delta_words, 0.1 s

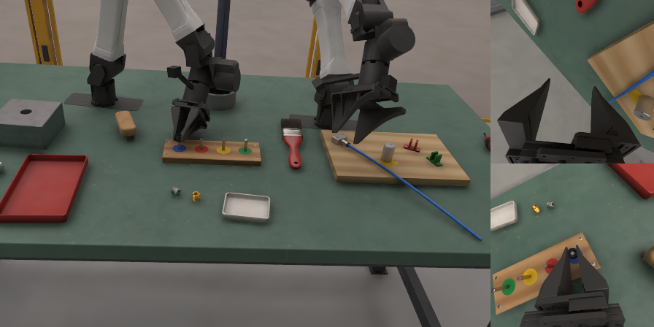R -110 528 884, -16 67 -73, -97 1 23, 15. L 246 466 834, -15 72 -68, 76 52 39, 75. Camera 576, 4 56 83, 100 -7 0

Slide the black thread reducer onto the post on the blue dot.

R down 3 tipaway 0 close 10 L right 0
